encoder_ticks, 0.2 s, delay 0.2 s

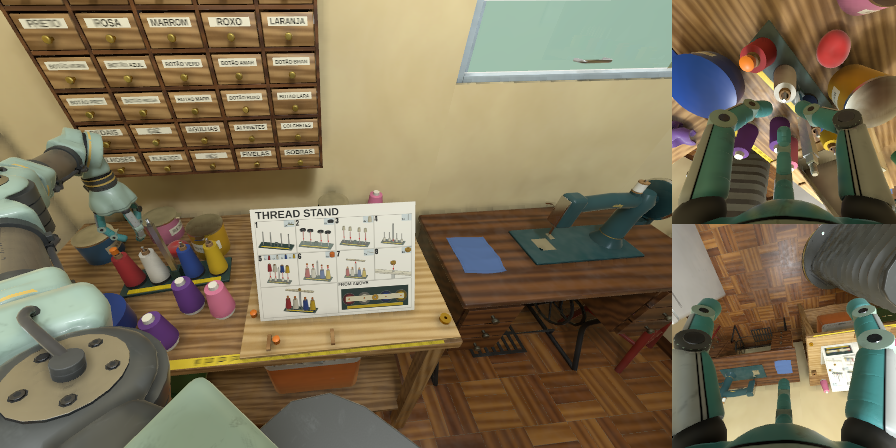R joints 154 56 -113 102 -111 150 76, 337 -336 1405, 0 0 -100, 0 100 0, 142, tips 0 -82 147, 71 41 147, -71 41 147. L joints 69 89 -80 42 -113 100 -43, 242 804 1038, -1 -1 -100, 82 58 -1, 31, tips 0 23 147, 20 -12 147, -20 -12 147. Torso joints 491. Base. Camera 94 50 1536, 63 43 -65, 57 -82 0
3804,2688,757,3212,788,3750,2912,142,0,-82,147,71,41,147,-71,41,147,2833,3061,1141,2531,761,3184,1562,31,0,23,147,20,-12,147,-20,-12,147,491,0,0,2048

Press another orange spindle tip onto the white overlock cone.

3804,2688,757,3212,789,3750,2912,142,0,-82,147,71,41,147,-71,41,147,2933,3153,1236,2776,566,3387,1597,30,0,24,147,20,-12,147,-20,-12,147,491,0,0,2048
